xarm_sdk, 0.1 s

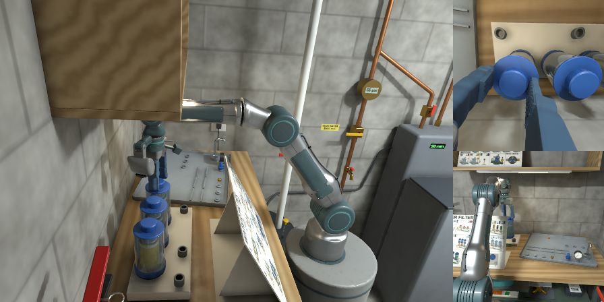R 566 325 191, 0 0 -100, -22 98 0, 53. Base. Camera 51 1014 720, 34 -84 -42, -91 -40 7
arm.set_servo_cartesian([565.9, 324.5, 191.0, 179.9, 0.1, -167.2])
arm.set_gripper_position(500)
base.move(0.0, 0.0, 0.0)

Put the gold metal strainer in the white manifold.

arm.set_servo_cartesian([551.5, 322.2, 194.2, 179.9, 3.0, -167.2])
base.move(-0.1, -0.2, 0.0)
